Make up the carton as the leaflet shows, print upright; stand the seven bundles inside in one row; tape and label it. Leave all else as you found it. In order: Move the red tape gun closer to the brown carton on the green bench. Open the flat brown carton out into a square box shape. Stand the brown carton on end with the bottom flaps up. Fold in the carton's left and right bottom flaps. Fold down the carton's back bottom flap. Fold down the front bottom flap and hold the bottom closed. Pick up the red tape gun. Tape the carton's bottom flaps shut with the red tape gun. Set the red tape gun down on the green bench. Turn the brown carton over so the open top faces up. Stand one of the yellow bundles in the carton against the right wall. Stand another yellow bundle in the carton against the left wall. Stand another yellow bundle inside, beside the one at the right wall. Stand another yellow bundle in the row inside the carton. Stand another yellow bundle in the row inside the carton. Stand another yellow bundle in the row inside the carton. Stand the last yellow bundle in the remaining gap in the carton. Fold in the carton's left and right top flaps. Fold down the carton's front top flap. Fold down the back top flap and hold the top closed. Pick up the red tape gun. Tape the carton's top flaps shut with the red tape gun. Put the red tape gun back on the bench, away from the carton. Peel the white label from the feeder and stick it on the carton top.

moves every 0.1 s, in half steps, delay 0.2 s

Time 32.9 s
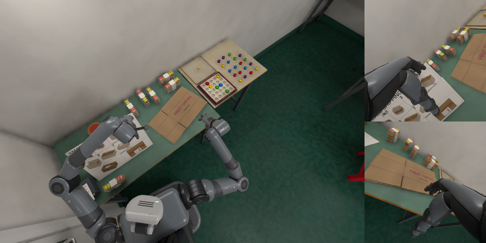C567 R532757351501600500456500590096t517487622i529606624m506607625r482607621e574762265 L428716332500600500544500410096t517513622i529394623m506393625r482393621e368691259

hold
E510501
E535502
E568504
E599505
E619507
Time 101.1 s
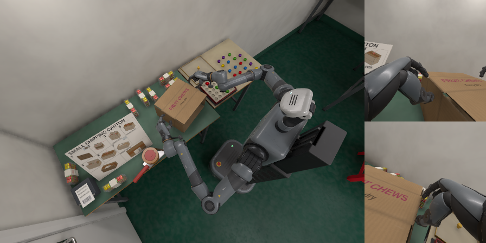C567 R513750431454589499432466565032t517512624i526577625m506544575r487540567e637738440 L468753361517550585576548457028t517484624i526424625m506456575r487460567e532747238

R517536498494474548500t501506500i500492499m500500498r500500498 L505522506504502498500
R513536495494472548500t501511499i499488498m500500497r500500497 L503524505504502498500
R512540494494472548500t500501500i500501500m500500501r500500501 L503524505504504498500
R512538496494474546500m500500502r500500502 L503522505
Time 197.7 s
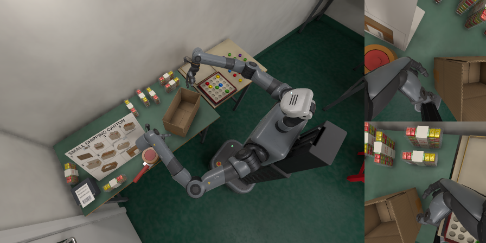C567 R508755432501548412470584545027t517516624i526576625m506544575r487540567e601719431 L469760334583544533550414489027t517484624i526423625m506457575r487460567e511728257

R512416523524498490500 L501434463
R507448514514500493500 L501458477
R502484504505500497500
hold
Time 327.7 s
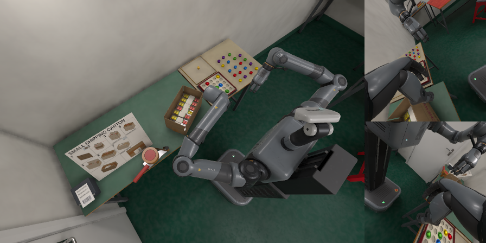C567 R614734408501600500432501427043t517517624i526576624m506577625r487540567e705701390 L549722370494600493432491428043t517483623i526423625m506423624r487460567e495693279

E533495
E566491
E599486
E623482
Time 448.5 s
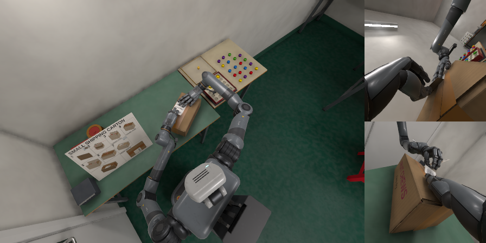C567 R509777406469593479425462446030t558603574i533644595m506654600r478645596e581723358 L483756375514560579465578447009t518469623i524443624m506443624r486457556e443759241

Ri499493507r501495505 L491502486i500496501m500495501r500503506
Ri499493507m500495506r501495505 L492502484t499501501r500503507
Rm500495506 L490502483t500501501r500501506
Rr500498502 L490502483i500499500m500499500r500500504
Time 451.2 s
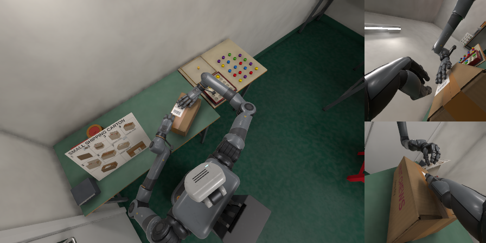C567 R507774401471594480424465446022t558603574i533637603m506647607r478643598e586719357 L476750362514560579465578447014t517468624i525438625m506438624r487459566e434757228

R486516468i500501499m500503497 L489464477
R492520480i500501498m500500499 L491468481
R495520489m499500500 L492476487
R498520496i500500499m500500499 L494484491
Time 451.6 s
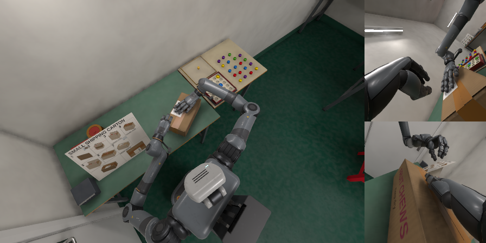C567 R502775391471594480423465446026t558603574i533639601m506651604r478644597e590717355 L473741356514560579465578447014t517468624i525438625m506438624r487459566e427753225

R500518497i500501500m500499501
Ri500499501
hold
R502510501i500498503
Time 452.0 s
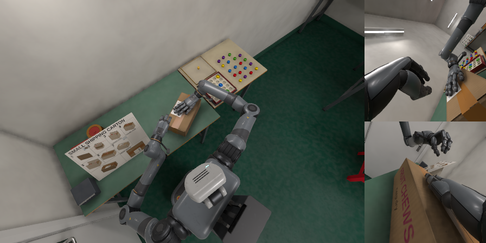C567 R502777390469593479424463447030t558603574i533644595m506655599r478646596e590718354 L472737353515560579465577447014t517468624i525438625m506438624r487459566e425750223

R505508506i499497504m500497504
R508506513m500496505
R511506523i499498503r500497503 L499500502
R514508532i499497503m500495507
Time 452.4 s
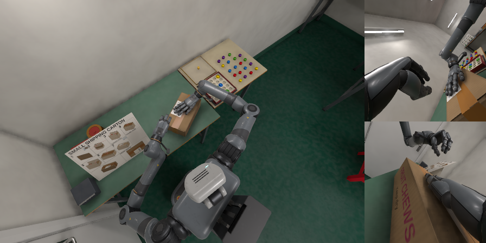C567 R502777390469593479424463446031t558603574i534645594m506655598r478646595e590719354 L472737353515560579465578447014t517468624i525438625m506438624r487459566e425750223

R519508536m500494507r500497504
R520508537m500494507r500496504
R517510537i499495505m500494507
R517510537m500494507
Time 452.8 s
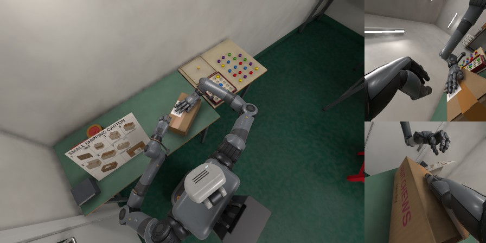C567 R504777395470593479425463446030t558603574i534644594m506655599r478646595e587720356 L472737353514560579465578447014t517468624i525438625m506438624r487459566e425750223

R517510537i499495505m500494507r500497504 L500502503
R519510536i499495505m500494507r501496504
R517512535i499496505
R515512533i499497504m500494506r500497504e479498512
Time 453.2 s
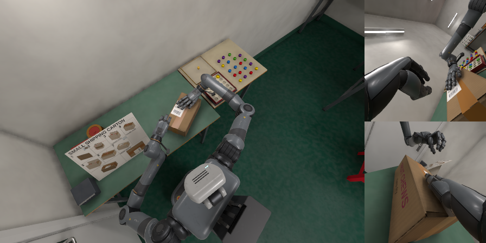C567 R507777402469593479425463446029t558603574i533643595m506654600r478644596e584722357 L472737353514560579465578447014t517468624i525438625m506438624r487459566e425750223

R513512527m500493507r501496505
R510510520i499495505m500494506r501496504
R506510512m500494506r500497503
Ri499496505
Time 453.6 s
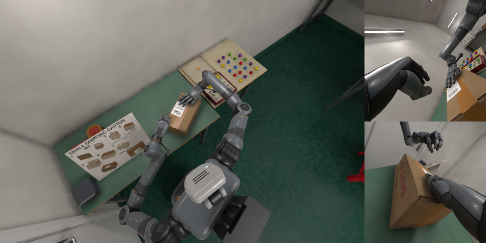C567 R510777407469593479425463446029t558603574i533643596m506654601r478644597e580723359 L472737353514560579465578447014t517468624i525438625m506438624r487459566e425750223

Ri499495506
Ri499495506
R504506505i499496505 L500496500t500503500i500498500m500497500
R504476508r500498502 L507474487t500508500i501492500m500492500
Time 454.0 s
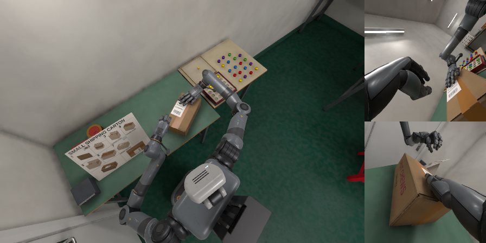C567 R510777409469593479425463446028t558603574i533643596m506653601r478644598e579723359 L472737353515560579465578447014t517468624i525438625m506438624r487459566e425750223

R503440512r500499502 L516452472t500514500i501487500m500487500e479480492
R499418519i500499500m500499502r500501499 L530462448t500517500i502483500m500483500
R496412522i500503496m500504497r500502498 L539484425t500518500i502482500m500482500
R497414525m500504495 L541498419t500516500i501485500m500484500
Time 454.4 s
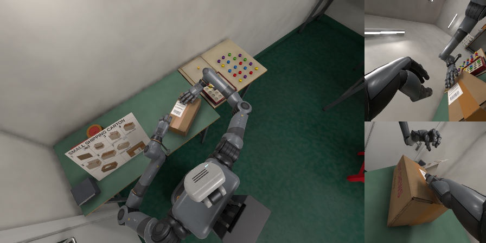C567 R511773410471593479424464446025t558603574i533639601m506649606r478642600e580720360 L473734352515560579465578447023t517473624i525433625m506433624r487459566e423748222

R497416528i500503496e477468515 L541502426i501490500
R498418530r500501499 L527502456
R498418530i500501499m500499500
R496420529m500499500 L500502500
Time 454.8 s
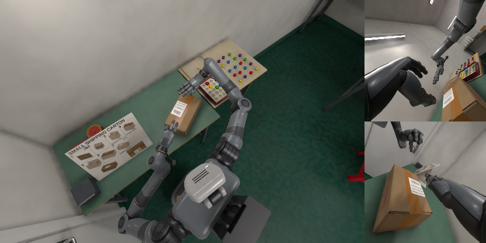C567 R510754415471594480424465446027t558603574i533641598m506652604r478644598e577714363 L481730336514560579466578447064t517493624i527413625m506413625r487459566e425753212

R496424526m500504495
R497452515501500498500
R499484504
hold
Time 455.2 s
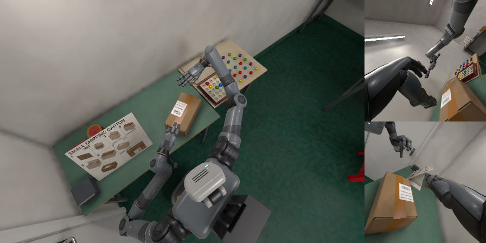C567 R510734422471594480424465446025t558603574i533643596m506647608r478645597e569708366 L483730332514560579466578447070t517496624i527410625m506410624r487459566e426753210

R500502500m500499500
hold
hold
Rm500505493 L500500497
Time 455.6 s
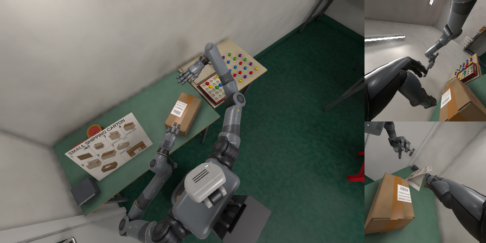C567 R510732422472594480423466446027t558603574i533643596m506650606r478645597e567707367 L483730332514560579465578447070t517496624i527410625m506410624r487459566e426753210

hold
L500500497
hold
hold
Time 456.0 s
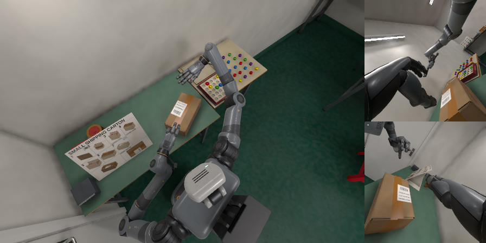C567 R509732422472594480423466446026t558603574i533643596m506648608r478645597e567707367 L483730332514560579465578447070t517496624i527410625m506410624r487459566e426753210

Rm500499500
Rm500503496
hold
hold
hold
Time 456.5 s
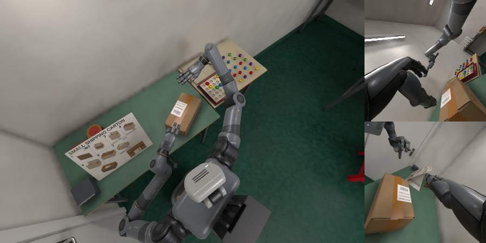C567 R509732422472594480423466446026t558603574i533643596m506648608r478645597e567707367 L483730332514560579465578447070t517496624i527410625m506410624r487459566e426753210

hold
hold
hold
hold
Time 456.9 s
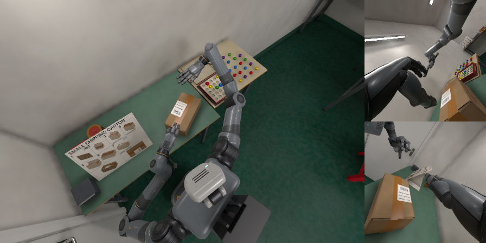C567 R509732422472594480423466446027t558603574i533643596m506649606r478645597e567707367 L483730332514560579465578447070t517496624i527410625m506410624r487459566e426753210

hold
hold
hold
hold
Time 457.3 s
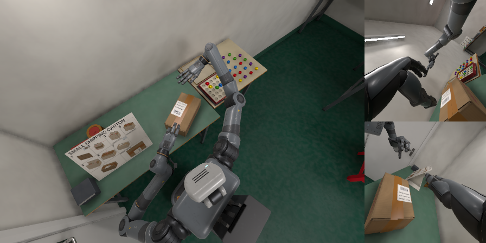C567 R509733422472594480423466446027t558603574i533643596m506649606r478645597e567707367 L483730332514560579465578447070t517496624i527410625m506410624r487459566e426753210

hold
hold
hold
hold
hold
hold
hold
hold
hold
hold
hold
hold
Rm500499500
Rm500503496
Rm500504495
hold
hold
hold
hold
Rm500499500
Rm500503496
hold
hold
hold
hold
hold
Rm500499500
Rm500503496
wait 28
Rm500499500
Rm500503496
Rm500504495
hold
hold
hold
Rm500499500
Rm500503496
hold
hold
hold
hold
hold
Rm500499500
Rm500503496
Rm500504495
hold
hold
Rm500499500
Rm500503496
hold
hold
hold
hold
Rm500499500
Rm500503496
hold
hold
hold
hold
hold
hold
hold
hold
hold
hold
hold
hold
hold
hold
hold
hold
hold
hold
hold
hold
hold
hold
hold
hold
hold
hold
Rm500499500
Rm500503496
Rm500504495
hold
hold
hold
Rm500499500
Rm500503496
hold
hold
hold
hold
hold
Rm500499500
Rm500503496
Rm500504495
hold
hold
hold
Rm500499500
Rm500503496
Rm500499500
Rm500505494
hold
hold
hold
Rm500499500
Rm500503496
done
